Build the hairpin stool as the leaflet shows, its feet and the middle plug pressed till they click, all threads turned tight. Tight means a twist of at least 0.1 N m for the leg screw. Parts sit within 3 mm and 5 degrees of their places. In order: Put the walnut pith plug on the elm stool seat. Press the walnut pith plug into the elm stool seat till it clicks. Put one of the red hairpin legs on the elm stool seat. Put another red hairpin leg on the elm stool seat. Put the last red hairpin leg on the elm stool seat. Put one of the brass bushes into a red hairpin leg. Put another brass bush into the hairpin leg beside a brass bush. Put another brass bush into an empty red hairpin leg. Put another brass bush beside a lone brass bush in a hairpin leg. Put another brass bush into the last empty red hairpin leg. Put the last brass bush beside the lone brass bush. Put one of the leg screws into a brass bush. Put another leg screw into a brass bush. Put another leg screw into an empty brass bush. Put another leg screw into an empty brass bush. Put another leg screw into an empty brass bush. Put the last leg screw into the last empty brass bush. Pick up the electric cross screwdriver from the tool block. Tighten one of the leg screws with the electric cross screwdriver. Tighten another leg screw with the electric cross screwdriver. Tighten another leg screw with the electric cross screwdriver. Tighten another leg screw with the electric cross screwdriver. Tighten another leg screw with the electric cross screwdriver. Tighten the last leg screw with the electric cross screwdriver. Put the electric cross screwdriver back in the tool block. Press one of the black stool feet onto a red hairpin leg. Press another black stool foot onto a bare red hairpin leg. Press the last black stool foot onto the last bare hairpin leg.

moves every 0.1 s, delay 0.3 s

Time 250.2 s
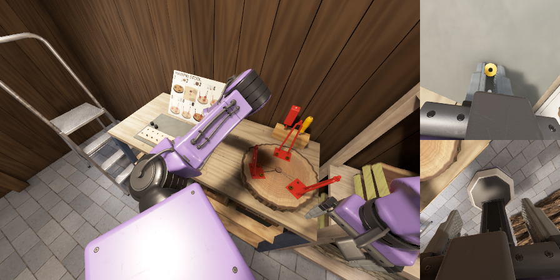C549 R572598262500600500554500416094e592523183 L488660385473596504515500599017e525547328 E558549

hold
L500501500500501500500
L500502500
L500503500
L500502500500500500510
L500501500500500500506
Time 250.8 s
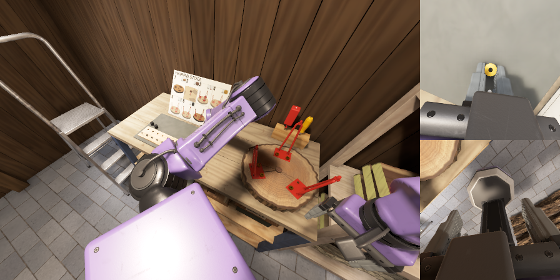C549 R572598262500600500554500416094e593523183 L489660385471596505515500599017e527548326 E558549

hold
hold
L500499499500500500505
hold
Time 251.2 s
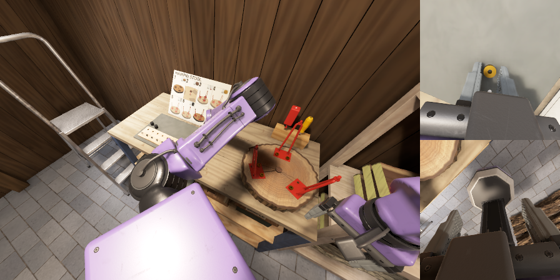C549 R572598262500600500554500416094e593523183 L489661385471596505516500599023e527549327 E558549

L500499500
L500498500499500496500
L499498500498500492500e485487511
L498498500497500485500
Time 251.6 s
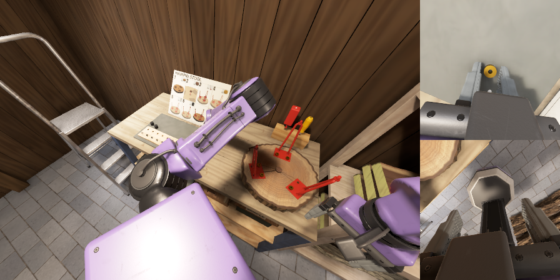C549 R572598262500600500554500416094e593523183 L489661384471596505516500599028e527549327 E558549

L498498501497500481500
L498499500497500481500
L499499500497500485500
L500500499498500491500
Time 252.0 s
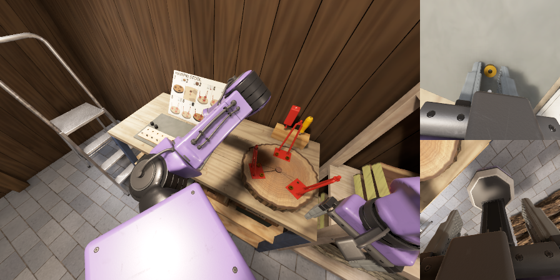C549 R572598262500600500554500416094e592524183 L488660385482598503516500599028e518542333 E558549

hold
hold
hold
hold
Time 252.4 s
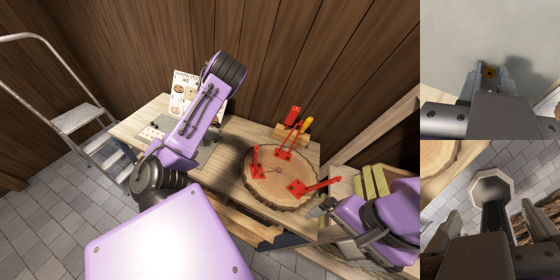C549 R572598262500600500554500416094e593524183 L488660385499600500516500599028e508538338 E558549

hold
hold
L500501501
L500503501501500499500
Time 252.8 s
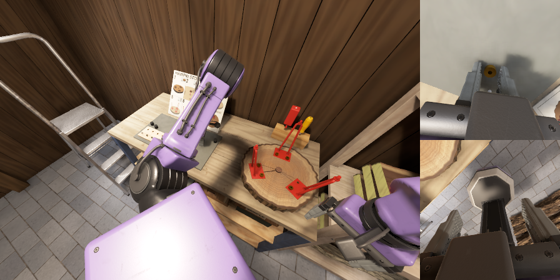C549 R572598262500600500554500416094e593524183 L488660385499600500516500599028e508538338 E558549

hold
hold
hold
hold
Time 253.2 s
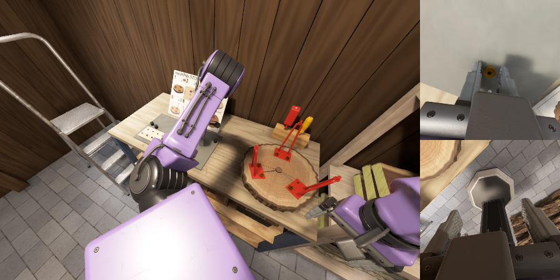C549 R572598262500600500554500416094e593523183 L488660385500600500516500599028e508538338 E558549

L500500500500500500472
hold
hold
hold
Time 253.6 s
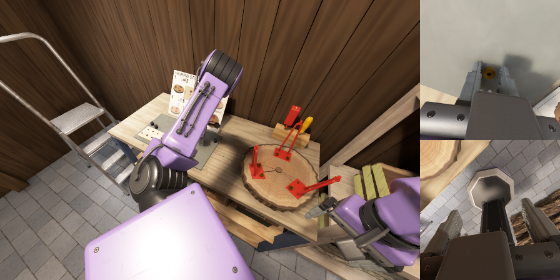C549 R572598262500600500554500416094e593523183 L488661385500600500516499599028e507538339 E558549

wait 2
L504486500500504500500
L510472501500509500500
L522462498499519500500e511478476
L532463493499528500500e513479472
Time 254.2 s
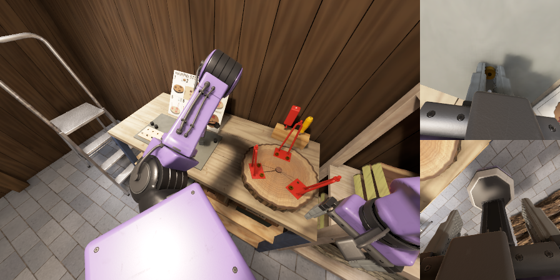C549 R572598262500600500554500416094e593523183 L488660385500600500517500599017e507538338 E558549

L540467488499536500500e512480471
L543471485499539499500e508480472
L544474483499540499500
L543475481499540498500
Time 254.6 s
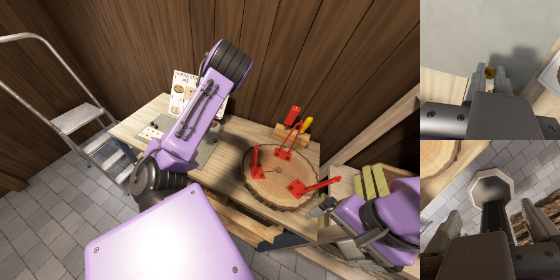C549 R572598262500600500554500416094e593523183 L496648384501600500540500592017e510531332 E558549

L543476479499540498500
L543476477499540498500
L543477475499540499500
L542477474499540498500
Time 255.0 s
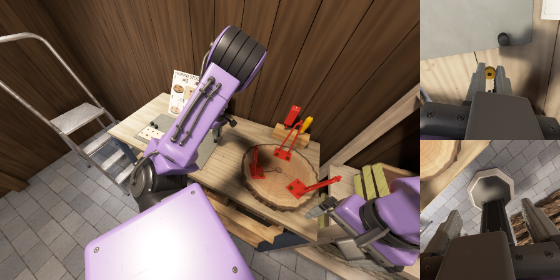C549 R572598262500600500554500416094e593523183 L514638377502600499582499557017e513523319 E558549

L541477472499540498500e498487477
L539477471499540498500e496487478
L538478470499540498500e495488479
L537478470500540497500e493489482
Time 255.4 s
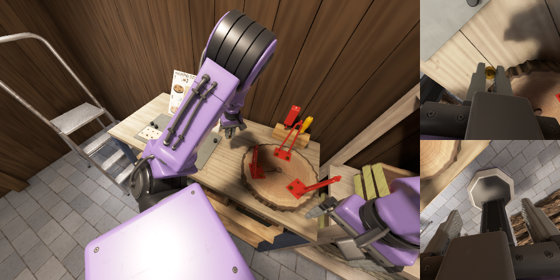C549 R572598262500600500554500416094e592523183 L527631369502600497599498517017e512518313 E558549

L536479470500540497500
L535481470500540497500
L535485470499540497500
L535490471499540497500
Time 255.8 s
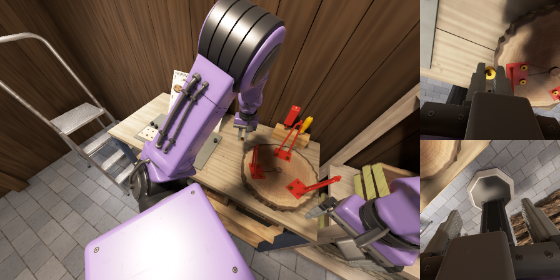C549 R572598262500600500554500416094e593523183 L542622358503600496592495462017e510513303 E558549

L536495473500540496500
L537500474500540496500
L538505475500539496500
L539510475500539496500e513510507
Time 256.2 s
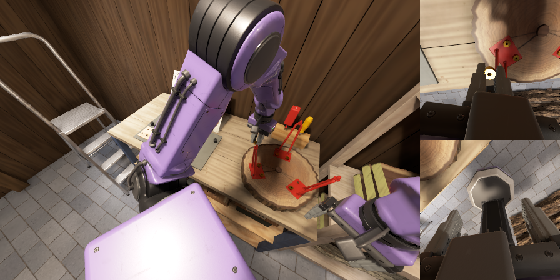C549 R572598262500600500554500416094e593524183 L555618347504600494562493422017e508511301 E558549

L539514476501540496500
L540517477501540495500
L540519477501540495500
L540521477501539495500
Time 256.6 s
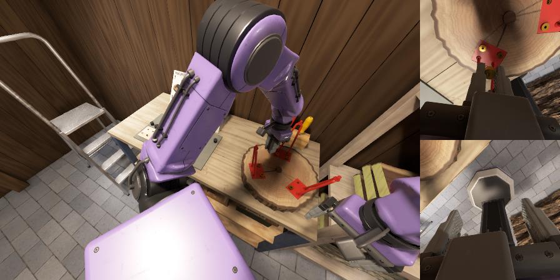C549 R572598262500600500554500416094e593524183 L567620340505600492524491403017e511513303 E558549

L540523477501540495500
L540525477501540495500
L540526477501539495500
L539527477502539494500
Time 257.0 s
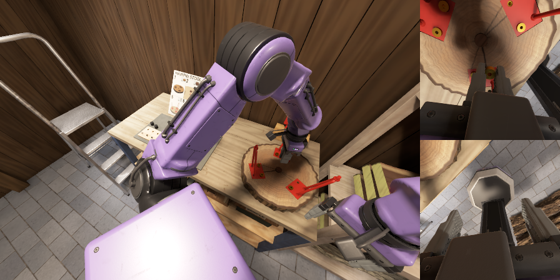C549 R572598262500600500554500416094e593523183 L583628331506599490469493405017e519522308 E558549

L536527478502536495500
L531526481501532495500
L522526487501522497500
L513525493501513497500
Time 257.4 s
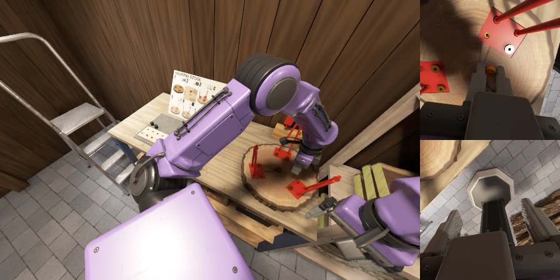C549 R572598262500600500554500416094e593523183 L595636324506599489432496427017e525530311 E558549

L505518497
L501508499500502499500
hold
hold
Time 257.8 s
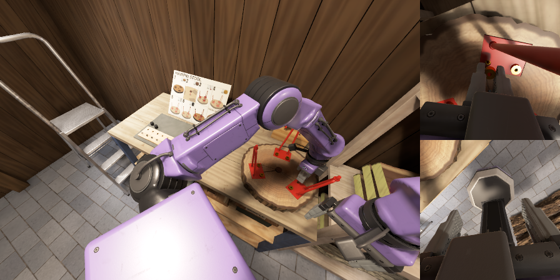C549 R572598262500600500554500416094e592523183 L603645319507599489415500447017e532541312 E558549

L500500500
L500501500
L501507500
L502512501
L502514501
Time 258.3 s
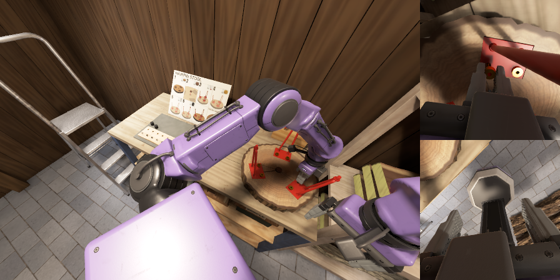C549 R572598262500600500554500416094e593524183 L603646319508599488415500448017e532542313 E558549

L502512501
L502509500
L501506500
L499504500
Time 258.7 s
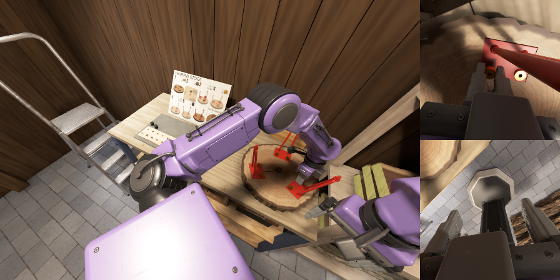C549 R572598262500600500554500416094e593524183 L603649319507599488415500447017e534545313 E558549

L497502499
L498502501
L499502502
L499502503501500501500
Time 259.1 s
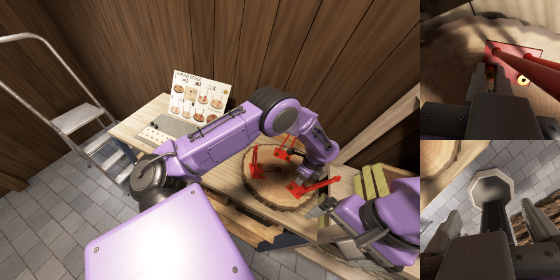C549 R572598262500600500554500416094e593524183 L604652320508599488415501448017e534546313 E558549

L498502502502500502500
L499502500506500504500
L501502499508500505500
L501502498507500504500
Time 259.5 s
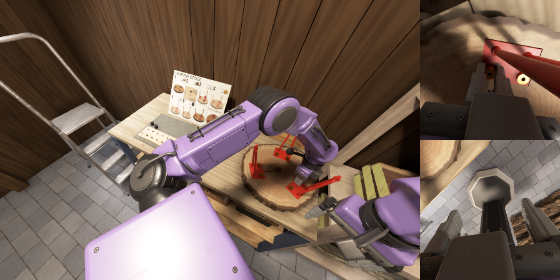C549 R572598262500600500554500416094e593524183 L603652320507599488415500448017e534546313 E558549

hold
hold
hold
L500501500500500500513
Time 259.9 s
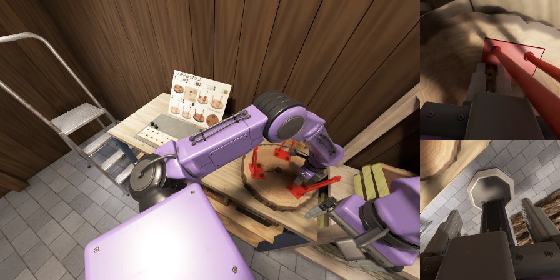C549 R572598262500600500554500416094e593524183 L603653320502600497415500448017e537547308 E558549

hold
hold
hold
L500498500
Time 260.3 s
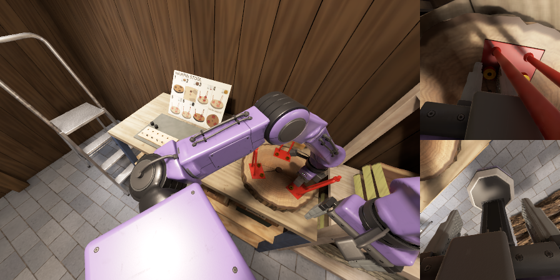C549 R572598262500600500554500416094e593524183 L603653320502600497415500448030e537547308 E558549

L498486501500499500500
L494472504500497500500
L480465513500491501500e483466499
L464466522500484501500
L449470532500478501500
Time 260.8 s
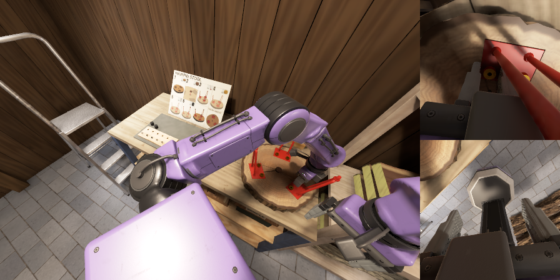C549 R572598262500600500554500416094e593524183 L603651320502600497415500447030e535544307 E558549

L441474538500474501500
L437478543500471501500
L438481546501470501500
L441485551501469501500
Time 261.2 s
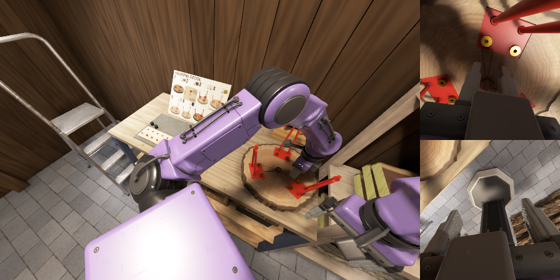C549 R572598262500600500554500416094e592524183 L593640326502600498425500434030e529533308 E558549

L445490556501468501500
L449495560500468501500e482494516
L451500563501468501500
L451503562501470501500
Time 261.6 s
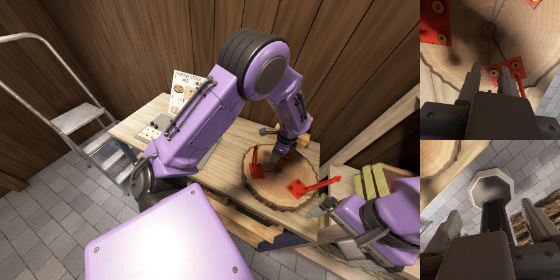C549 R572598262500600500554500416094e593524183 L569632344502600500456501410030e514520313 E558549

L449505560501472500500
L445505556501473500500
L440506552501474500500
L436506546501476500500
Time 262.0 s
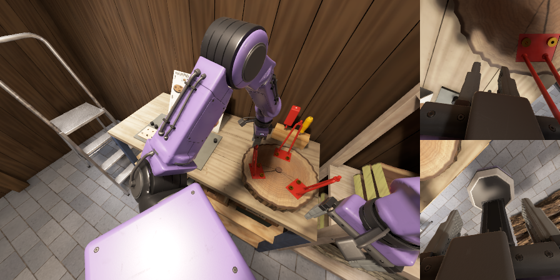C549 R572598262500600500554500416094e593524183 L551632365502600501493501400030e508520320 E558549

L433506542501477500500
L431505536501477500500
L429505531501477500500
L426505524501477500500
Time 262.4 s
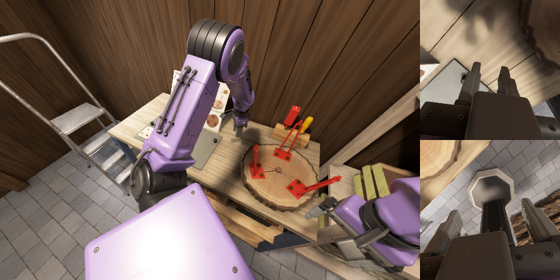C549 R572598262500600500554500416094e593524183 L530634383502600501524501403030e500522329 E558549

L424505518501478500500
L423505512501478500500e472499508
L423506507501478500500
L422506502501477500500
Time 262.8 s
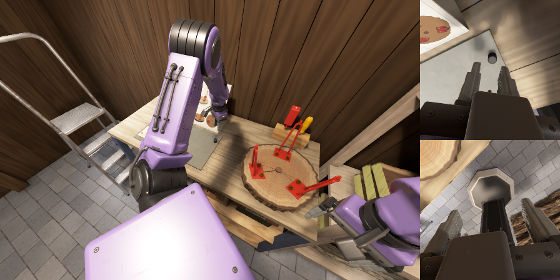C549 R572598262500600500554500416094e593524183 L505636394502600503551501414030e489522334 E558549

L423506496501477499500
L423506489501476499500
L424507483501476499500
L428509475501475500500e478499498
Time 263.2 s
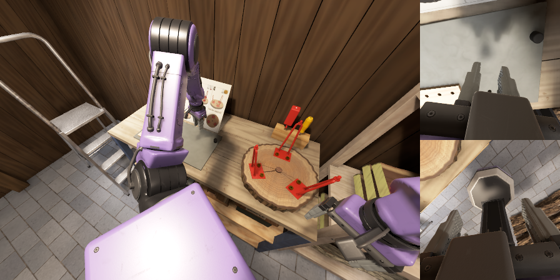C549 R572598262500600500554500416094e593524183 L477638396502600504572501431030e477522336 E558549

L435511468500475499500e489501500
L448513465500478500500e498502502
L462515466500482500500e499503503
L479519475501489500500e499507507
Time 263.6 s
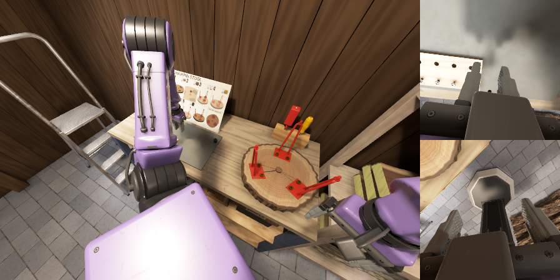C549 R572598262500600500554500416094e593524183 L454640391502600506588501452030e469521336 E558549

L490521484
L497516493
L500509498
hold
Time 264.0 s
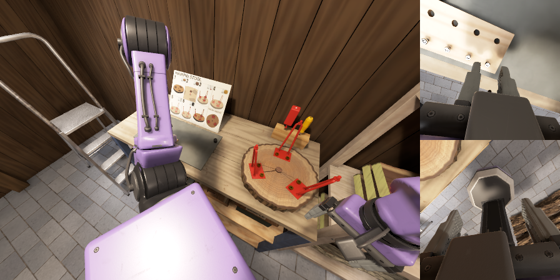C549 R572598262500600500554500416094e593523183 L438647379502600507597500474030e467523338 E558549

hold
hold
L500509501500499500497
L499517502500499500497
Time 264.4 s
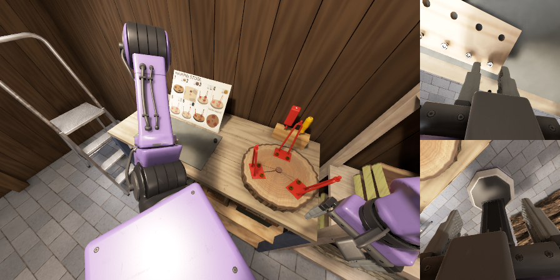C549 R572598262500600500554500416094e593524183 L438650377502600507597500475030e466525339 E558549

L499521501
L499517501500500500497
L500510500
L501503500500500500497
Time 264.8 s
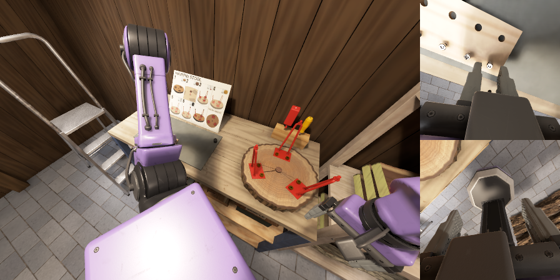C549 R572598262500600500554500416094e593524183 L438654378502600507597500475027e464528341 E558549

L501500499
L500499499500500500497
L500500500
L500500500500500500497
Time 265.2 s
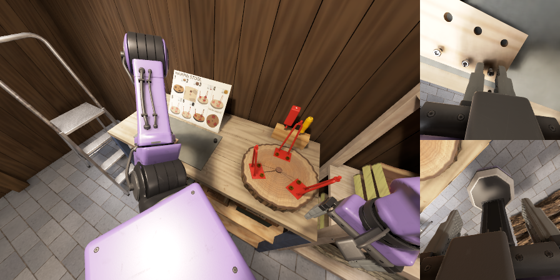C549 R572598262500600500554500416094e593524183 L438657378502600507597500475021e463529342 E558549

L500500500
L500500500500500500497
hold
L500500500500500500497
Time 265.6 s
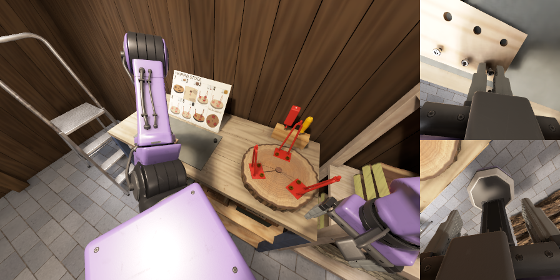C549 R572598262500600500554500416094e593524183 L438657378502600507597500475015e463529342 E558549

hold
hold
hold
L500500500500500500497
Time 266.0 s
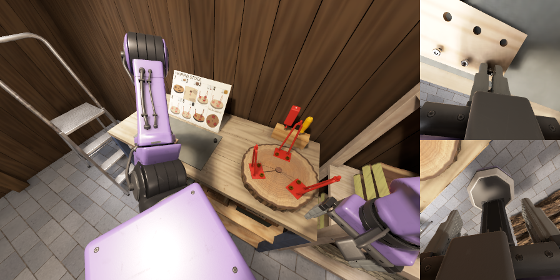C549 R572598262500600500554500416094e593524183 L438657378502600507597500475010e463529342 E558549

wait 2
L500498500500500500495
L500495500
L500491500
L500487500
L502479505500502500500
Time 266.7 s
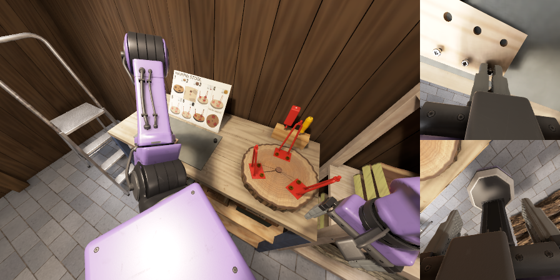C549 R572598262500600500554500416094e593524183 L438657378502600507597500475010e463529342 E558549

L506472510500505501500
L521469520499512501500
L538471525499520501500
L556473524499526501500e536491490
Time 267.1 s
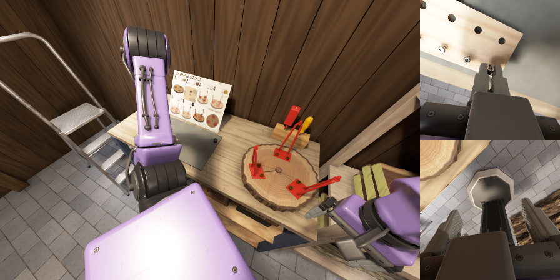C549 R572598262500600500554500416094e593524183 L439650379502600507596500473010e466525339 E558549

L567475518499528501500
L573476510499527501500
L574476503499526501500
L574476497499525500500
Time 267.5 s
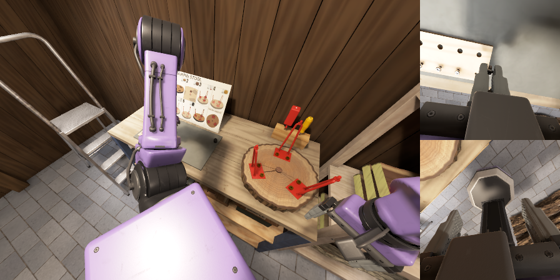C549 R572598262500600500554500416094e593523183 L455640387502600505585501448010e479521335 E558549

L573476493499524500500
L573476488499523500500
L572476484499522500500e528490470
L572476479499522500500
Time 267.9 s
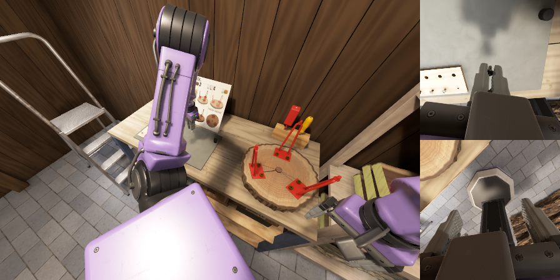C549 R572598262500600500554500416094e593523183 L481632388502600504565502424010e490517328 E558549

L570476475499522500500
L569476471499522499500
L566476467499522499500
L564476463499522499500e512492468
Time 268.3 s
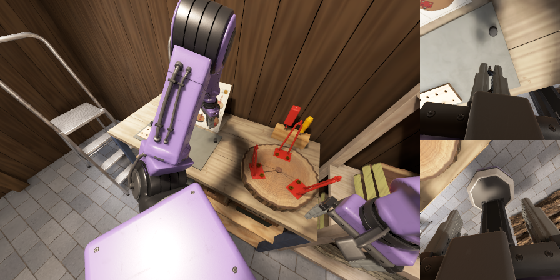C549 R572598262500600500554500416094e592523183 L507623382501600502542502409010e500513317 E558549

L562476460499523500500e511493468
L560476456498524499500e508494469
L558476453498525499500
L556478449498526499500
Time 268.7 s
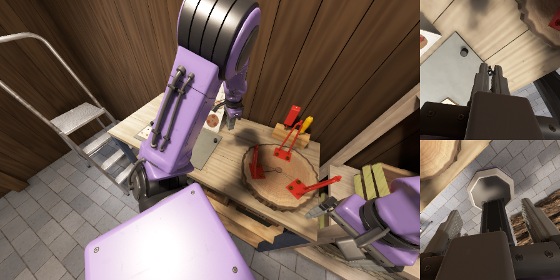C549 R572598262500600500554500416094e593523183 L530615369502600501516501401010e505511305 E558549

L554483447499528499500
L552495445499531498500
L552508445498532498500e511504488
L553522450498532498500e518511500
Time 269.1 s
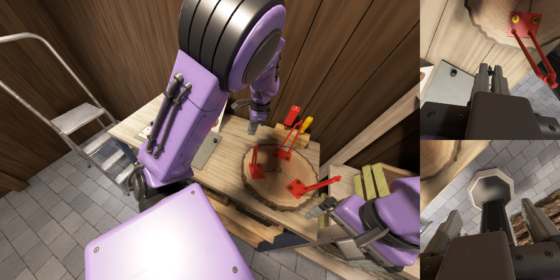C549 R572598262500600500554500416094e593523183 L550608352501600499484499401010e507509295 E558549

L555533457498531498500e524517513
L557539465498530498500
L559542471499529497500
L561543475499527497500
